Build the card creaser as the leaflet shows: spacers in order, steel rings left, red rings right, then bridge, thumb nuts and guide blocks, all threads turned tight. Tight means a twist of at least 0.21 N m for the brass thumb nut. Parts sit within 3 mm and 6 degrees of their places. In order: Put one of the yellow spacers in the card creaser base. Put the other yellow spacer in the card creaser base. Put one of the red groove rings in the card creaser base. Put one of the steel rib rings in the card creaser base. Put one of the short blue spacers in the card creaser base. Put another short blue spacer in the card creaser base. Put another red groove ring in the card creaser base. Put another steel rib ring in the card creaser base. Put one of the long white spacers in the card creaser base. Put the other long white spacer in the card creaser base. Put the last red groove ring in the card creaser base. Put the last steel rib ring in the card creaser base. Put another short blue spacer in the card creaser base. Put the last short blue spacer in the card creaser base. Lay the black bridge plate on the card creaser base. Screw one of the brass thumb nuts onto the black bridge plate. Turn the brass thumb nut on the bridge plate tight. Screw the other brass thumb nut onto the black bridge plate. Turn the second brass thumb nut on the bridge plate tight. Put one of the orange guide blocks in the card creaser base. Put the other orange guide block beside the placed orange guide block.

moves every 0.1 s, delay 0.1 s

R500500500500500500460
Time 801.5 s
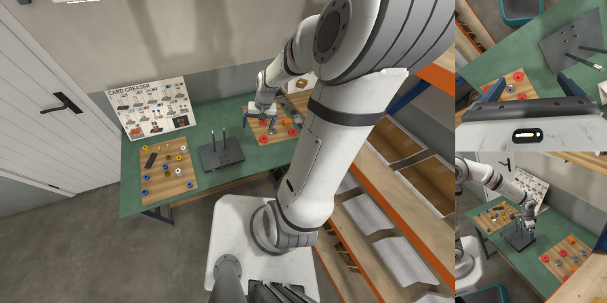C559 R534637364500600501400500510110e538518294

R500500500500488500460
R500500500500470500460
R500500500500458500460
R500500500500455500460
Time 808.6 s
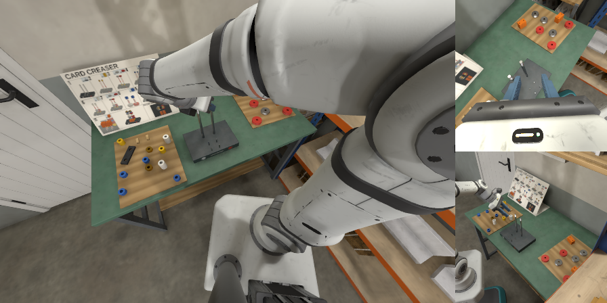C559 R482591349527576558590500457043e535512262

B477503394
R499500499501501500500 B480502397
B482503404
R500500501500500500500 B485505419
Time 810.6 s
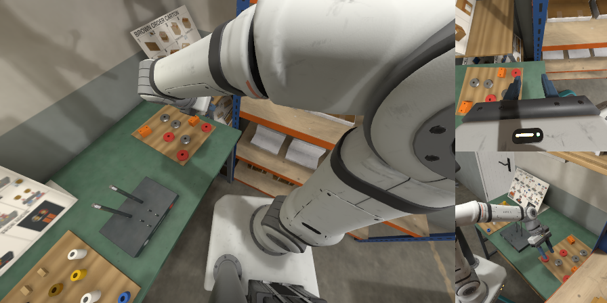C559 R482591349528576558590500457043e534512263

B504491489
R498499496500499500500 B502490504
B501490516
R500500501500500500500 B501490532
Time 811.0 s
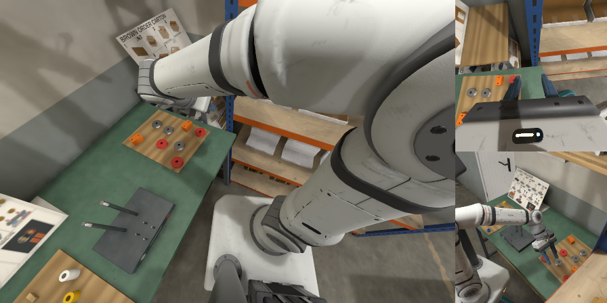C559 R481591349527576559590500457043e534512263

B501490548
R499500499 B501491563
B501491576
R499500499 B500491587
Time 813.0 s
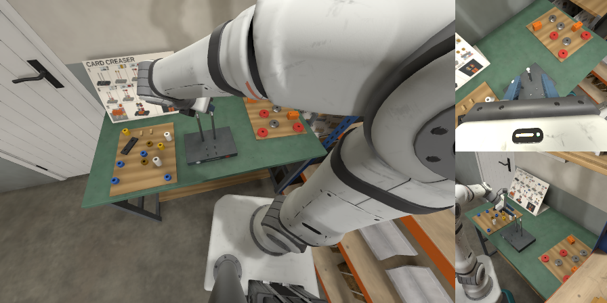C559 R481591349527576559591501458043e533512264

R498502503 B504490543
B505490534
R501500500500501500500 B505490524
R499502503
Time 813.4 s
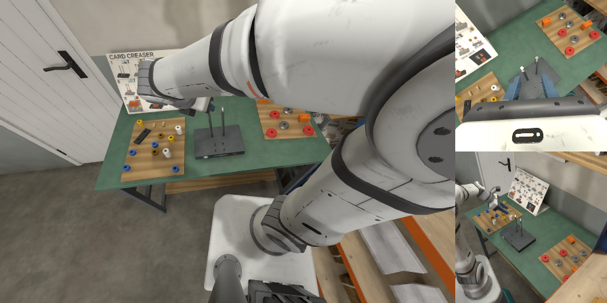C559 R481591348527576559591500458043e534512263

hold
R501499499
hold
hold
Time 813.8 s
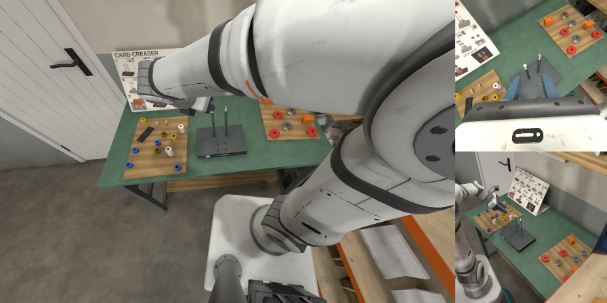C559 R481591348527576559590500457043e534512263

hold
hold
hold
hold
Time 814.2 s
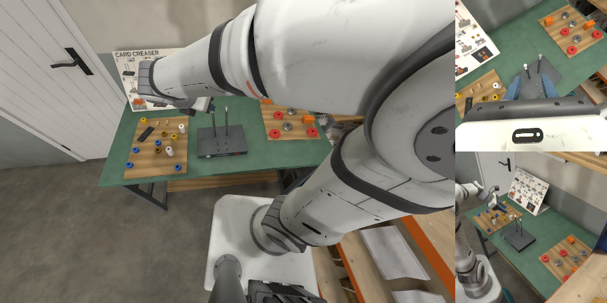C559 R481591348527576558590500457043e534512263

R499496497 B500500500
R497492494
R494486488
R491484487
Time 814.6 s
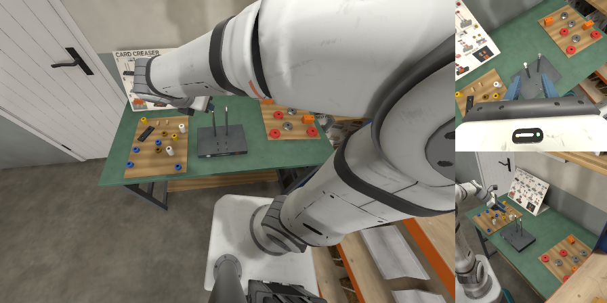C559 R481589347527576559590500457043e535512263

R488489489
R485498492500499500500
R482511500500497500500
R480522506500496500500
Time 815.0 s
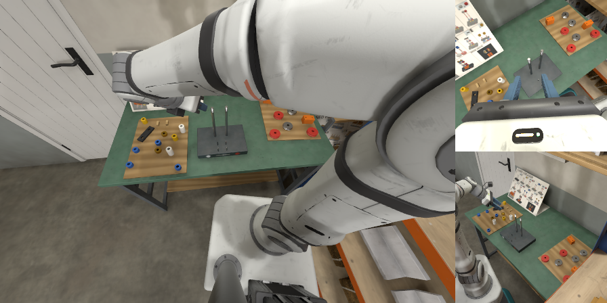C559 R475586342527576559591500458043e535512262

R477532511500494500500
R475538514500492500500
R475541515500492500500
R474543515499492500500
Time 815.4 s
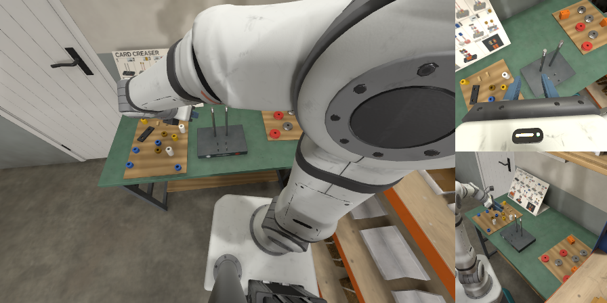C559 R463603348521576561595500468043e521514270

R473544516499491500500
R474543516500491501500
R474542516500491501500
R473542516500491501500
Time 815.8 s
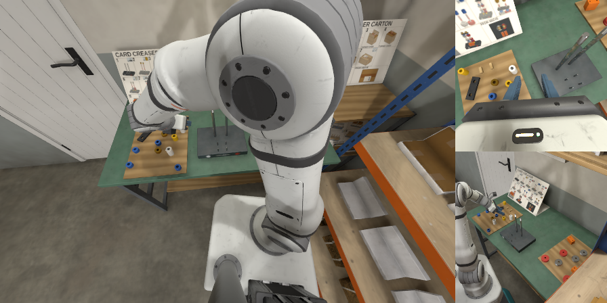C559 R453619354514577563598500479043e510518277

R473543516500491501500
R473541516500491500500
R474537515500492500500
R475533513500494501500
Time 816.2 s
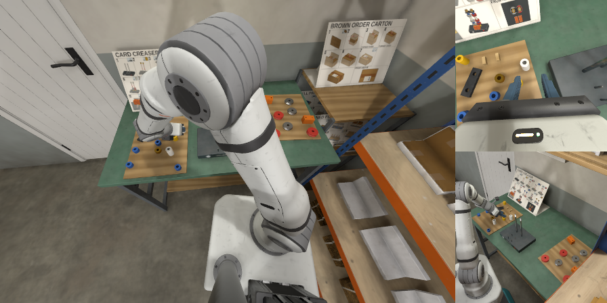C559 R441637361506577564600499492043e495526287

R479526510
R483519508
R487511505500499500500
R492506503
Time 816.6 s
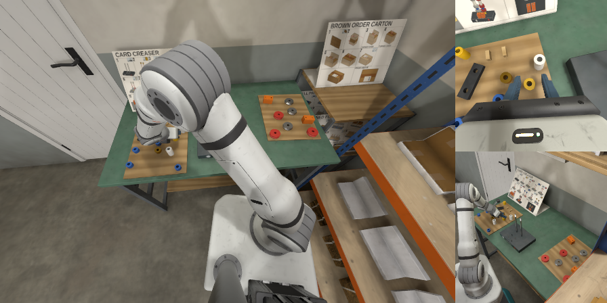C559 R433648365503577564600500496043e485535293

R496502501
hold
R500500500
hold
hold
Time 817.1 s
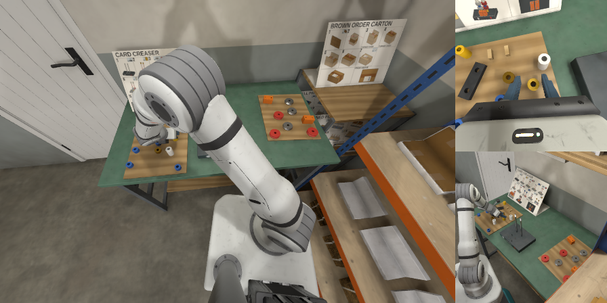C559 R431649366503577564600500496043e483537294

hold
R502503499
R503508498
R502513498
R501514499
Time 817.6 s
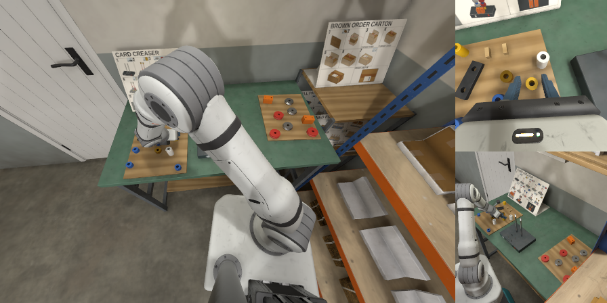C559 R432652365503577564600500496043e482538295

R501511500
R500507500500500500460
R500504500501500500460
R500502500501500500460
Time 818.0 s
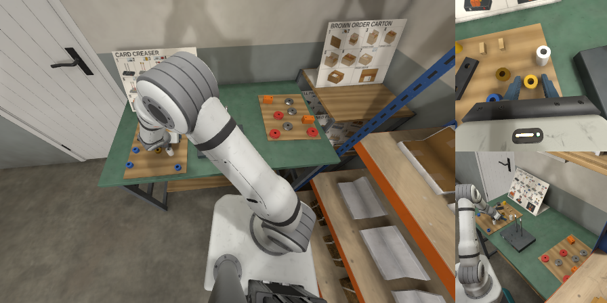C559 R432656365503577564600500496043e481540296

hold
hold
hold
R500500500500500500464
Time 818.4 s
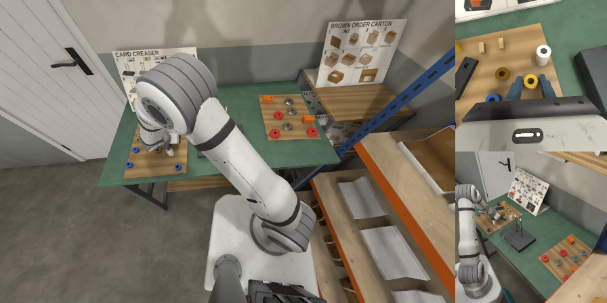C559 R432656365503576564600500496031e480540296

hold
hold
R500495500
R501489500
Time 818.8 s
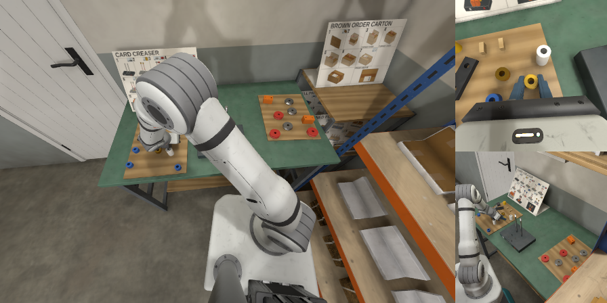C559 R432656365503576564600500496026e480540296

R504480500
R509471500
R518463500
R524458501
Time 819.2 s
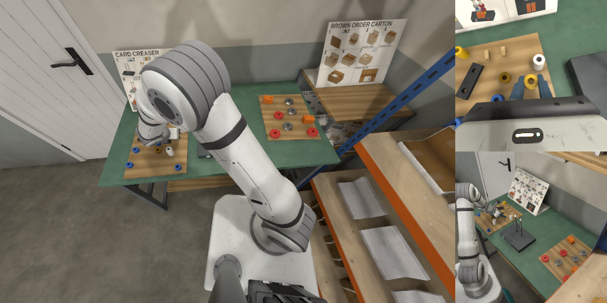C559 R436644365502576565600500497026e489532292

R529457501499500500500
R531458501
R532459501
R533460501
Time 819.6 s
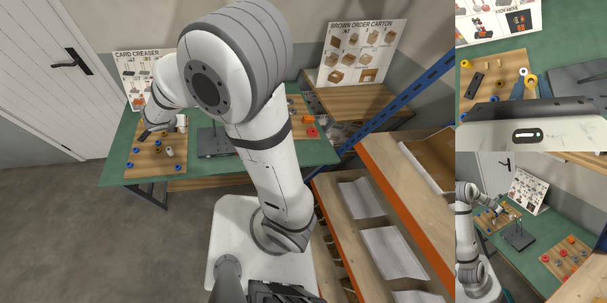C559 R448627366502577564600500497026e501524287

R534460501
R535460501
R536462501
R537465501
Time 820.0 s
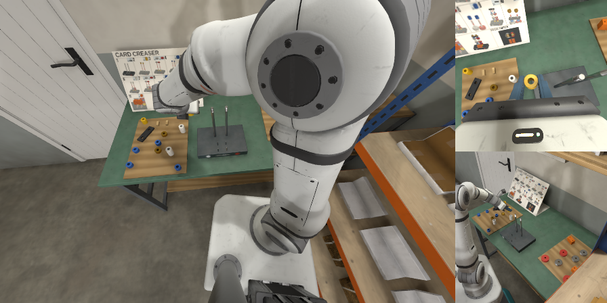C559 R463610366502577564600500497026e518516278

R538470501
R538476501
R538486501
R538495501
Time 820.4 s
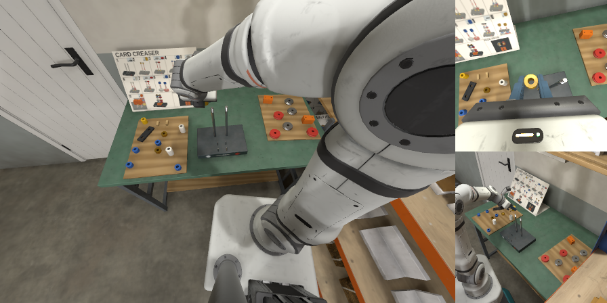C559 R481598366502577564600500497026e534512266

R535501501
R530505501
R523506501
R517506501
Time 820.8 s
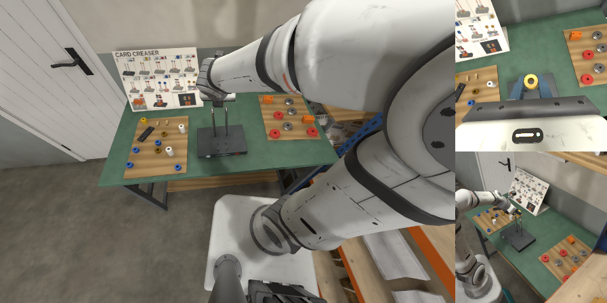C559 R495599367502577564600500497026e539512261

R511504500
R507503500
R503501500
hold
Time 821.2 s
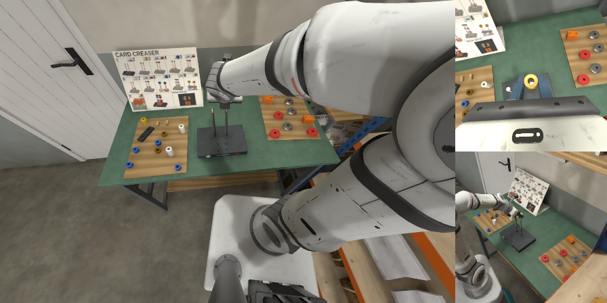C559 R498601367502577564600500497026e539512260

hold
R500501499
R499502499
R499504499
R500507500
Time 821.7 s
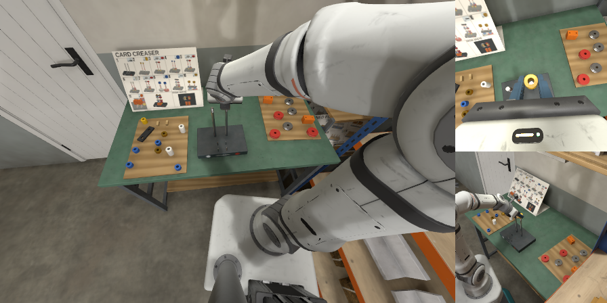C559 R498601367502577564600500496026e539512260

R500510500
R500515500
R500524500
R500533500
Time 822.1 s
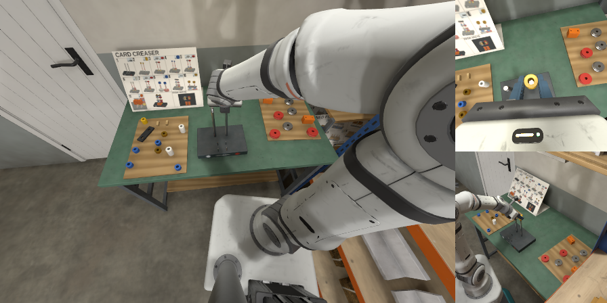C559 R498606367503577564600500497026e538512262

R500540500
R500544500
R500545500
R500545499
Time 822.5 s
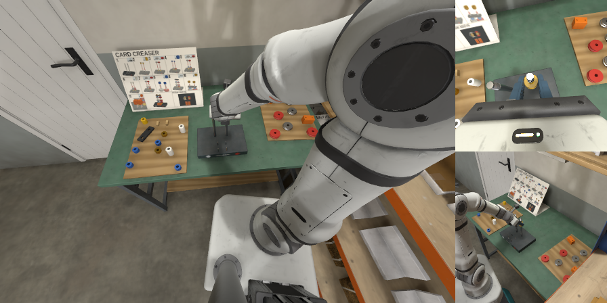C559 R498623367503577564600499497026e531513273

R500542499
R500539500
R500532500501500501500
R499524500
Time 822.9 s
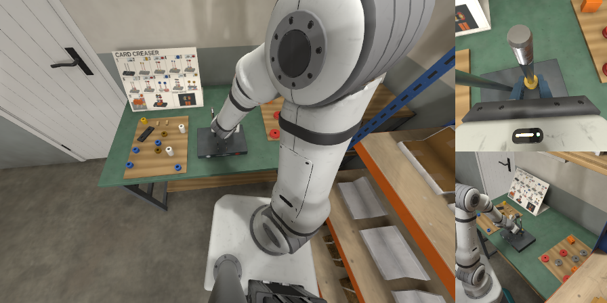C559 R498643366503577564600499496026e520519291

R500516499
R500510500
R500504500
hold
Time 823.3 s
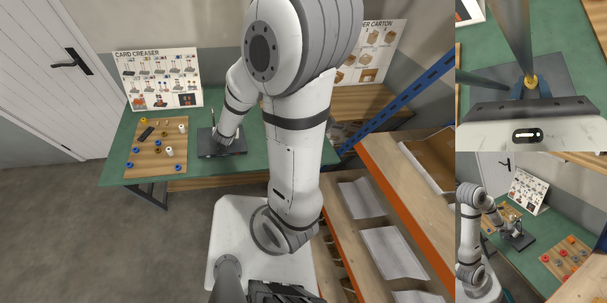C559 R498650367502576564600500496026e517521295

hold
hold
R500500500500500500510
hold
hold
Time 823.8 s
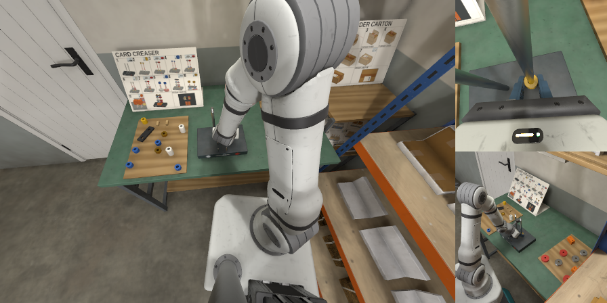C559 R498650366502576564600500496026e517521295

hold
R500498498
R500494495
R499487490
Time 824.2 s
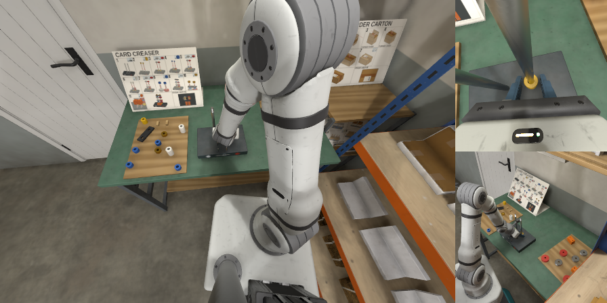C559 R498650366502576564600500496036e517521295

R498480484
R494474479
R487471477
R477473481500500500506
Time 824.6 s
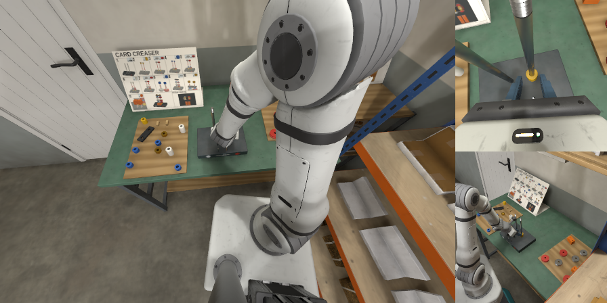C559 R496640358502576565600500496036e524515280

R468479487
R459486494499499500500
R452493501
R449498507
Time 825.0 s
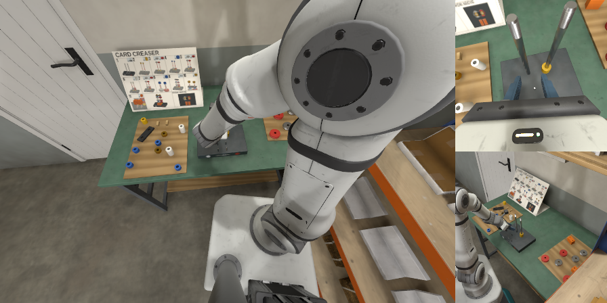C559 R483632354502576564600500497042e523514275

R448502512
R449504516500499500500
R450505518
R451506520
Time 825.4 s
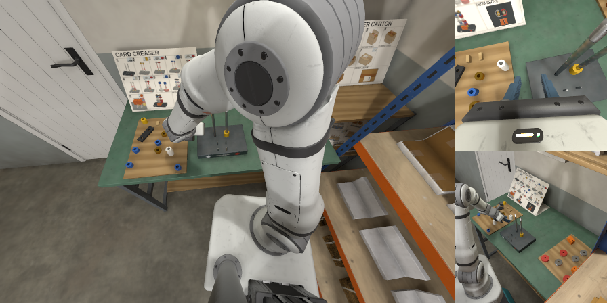C559 R461632358502577564600500497042e509519282

R453507521
R453508522
R453508523
R454509524500499500500
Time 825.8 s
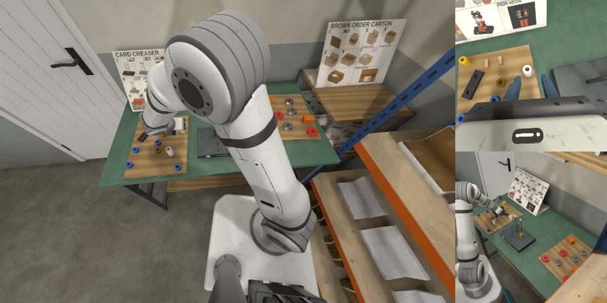C559 R440635367502577564600500498042e495528290

R454509524
R454509524501499501500
R454510524
R454510524
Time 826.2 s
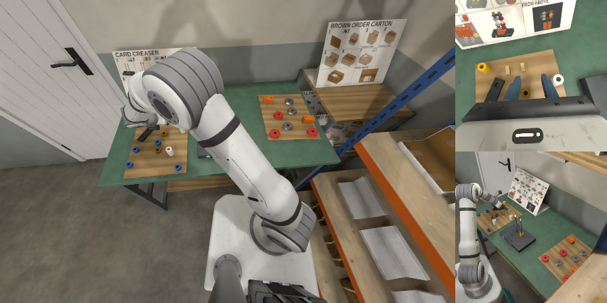C559 R417640379501577564600500499042e478544300

R454511524500499500500
R456511523
R460511521
R465510517501499501500
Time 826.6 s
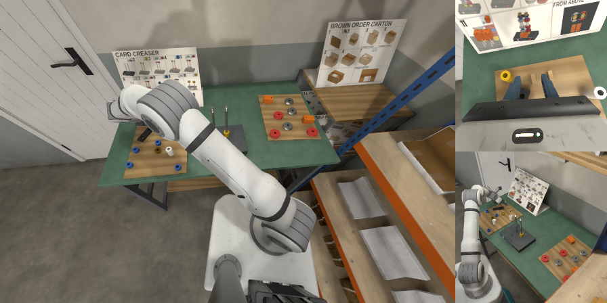C559 R399644388501577563600499499042e468558305

R471508513
R480506509
R488505505
R493503502
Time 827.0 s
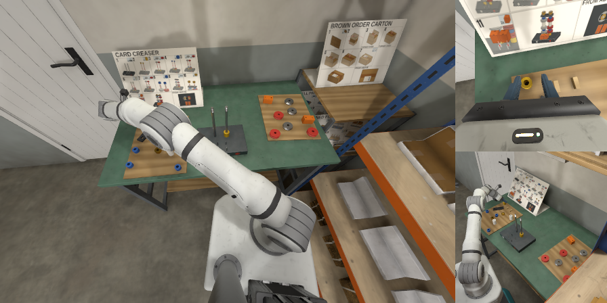C559 R387648394500577564600500500042e461574309

R497501501
hold
hold
hold
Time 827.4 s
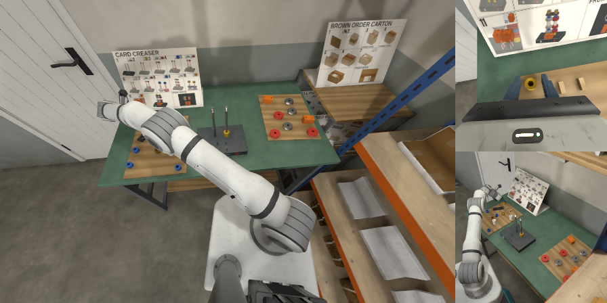C559 R385649394500577564600500500042e460577309

hold
R499504499
R498508499
R498512499
R500513500
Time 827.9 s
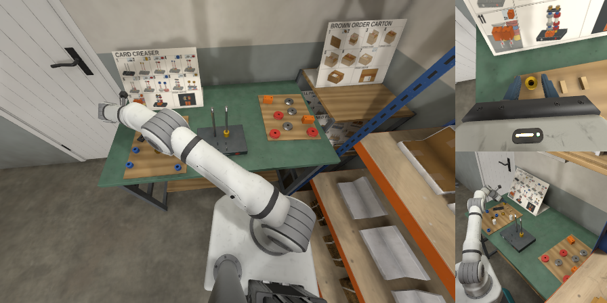C559 R384652394500577564600500500042e459579309

R500511500
R500507500500500500460
R500503500500500500460
R500501500500500500460
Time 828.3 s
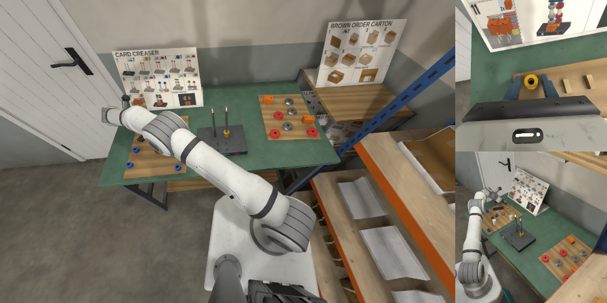C559 R384656394500577564600500500042e459581310

R500500500
hold
hold
R500500500500500500467
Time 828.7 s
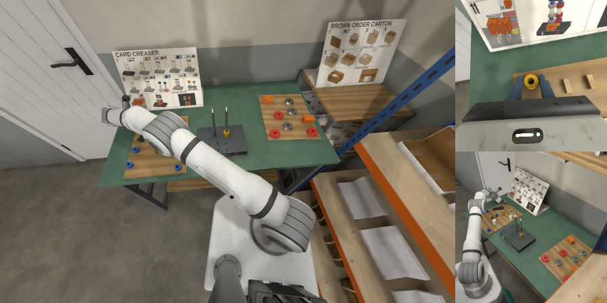C559 R384656394500577564600500500027e459581310

hold
hold
R500495500
R501489500
R503478499
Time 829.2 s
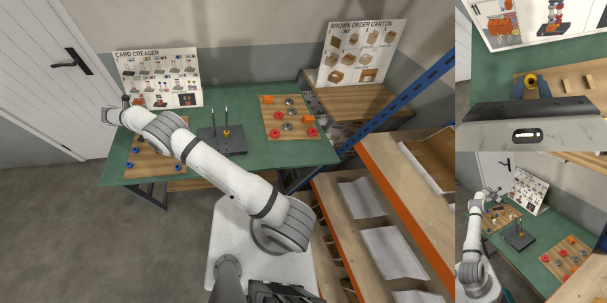C559 R384655394500577564600500500026e459581309

R507470498500501500500
R516464495500504500500
R526463492500506500500
R536465490500509500500
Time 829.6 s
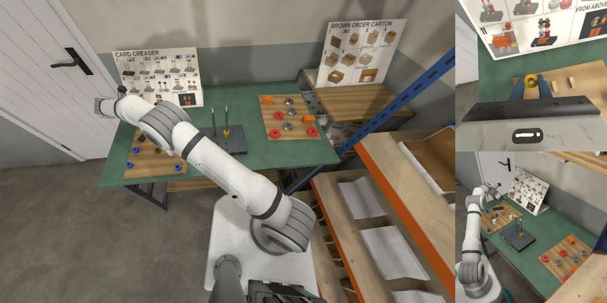C559 R389641393502577564600500496026e462571308

R543469488500511499500
R546473487499512499500
R547475486499513499500
R548476486500513499500
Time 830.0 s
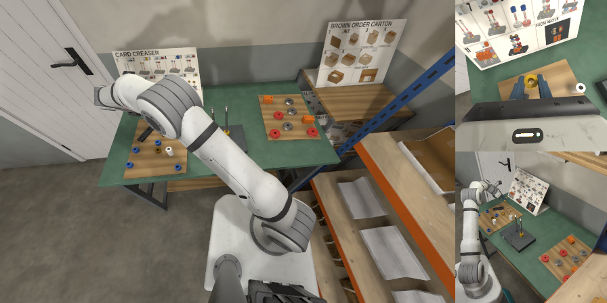C559 R408628387512577563598500481026e472553303

R548476486500513500500
R548476486500513500500
R548477487500513499500
R548478486499512499500
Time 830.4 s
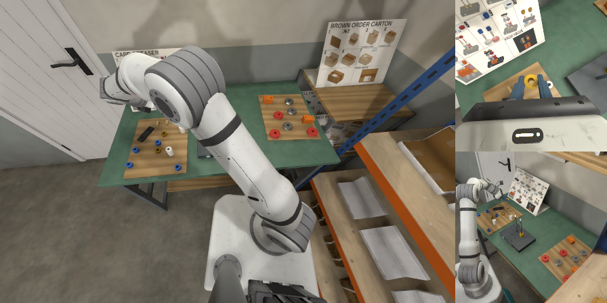C559 R431617381525576559592501461026e486536297

R549478486499512499500
R549478486500513500500
R548479486500513500500
R549480486500513499500
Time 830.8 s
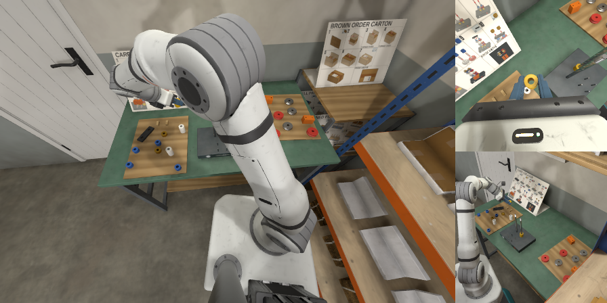C559 R452607374535577554583501445026e499526291

R549482486499512499500
R545486487499510499500
R540489488500508500500
R535492490500506500500
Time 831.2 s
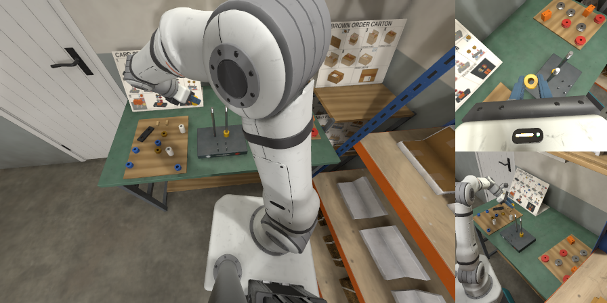C559 R472601369543577548574500433026e511519284

R530495491
R524499493500502499500
R518501495
R511502497
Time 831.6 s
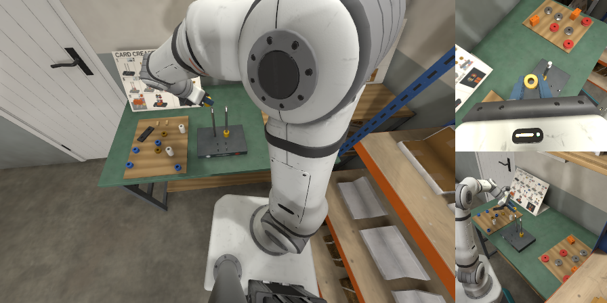C559 R482600366545577546572500431026e516517281

R507501498
hold
R501500500
hold
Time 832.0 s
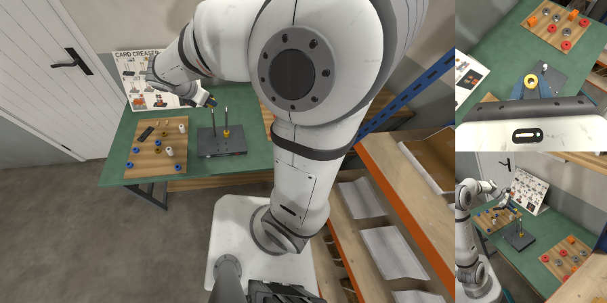C559 R485601365545576546572500430026e518516279

hold
R500501499
R499503498
R499505499
R500506500
R501510500
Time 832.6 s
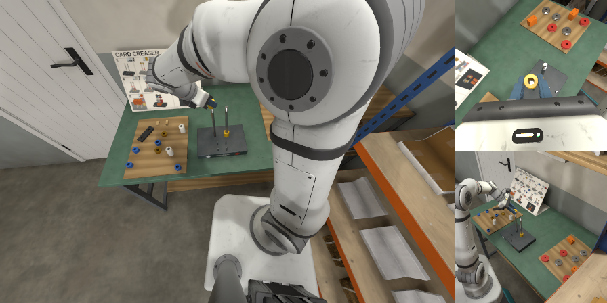C559 R485602365545576546572500430026e518516280

R500515500
R500524500
R500533500
R500540500
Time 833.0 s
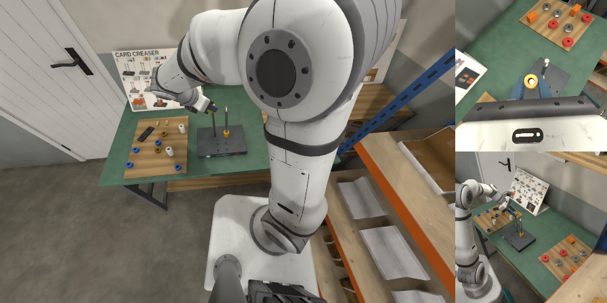C559 R485609365545576546572500430026e516517282

R500544500
R500545500
R500545499
R500542499
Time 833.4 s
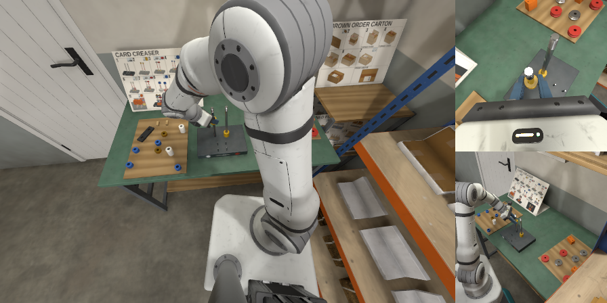C559 R485628365545576546572500430026e508522289

R500539499
R500532500
R500524500
R500516500
